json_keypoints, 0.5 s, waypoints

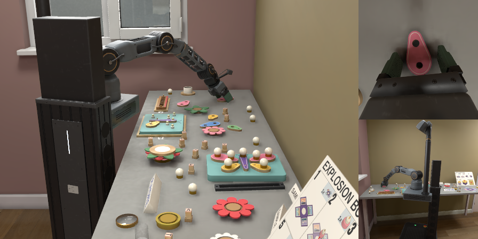R 675 -362 21, 46 -40 -79, -65 -76 0, 81. Base. Camera -1499 -911 612, 89 33 -30, 34 -94 -2
{"arm": {"points": [619.1, -313.9, 116.2, 707.5, -323.5, 21.2, 641.8, -399.8, 21.1]}, "base": [0.0, 0.0, 0.000]}

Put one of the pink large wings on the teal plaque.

{"arm": {"points": [618.7, -314.5, 116.4, 698.6, -333.6, 21.3, 650.0, -390.4, 21.2]}, "base": [0.2, 0.0, 0.001]}
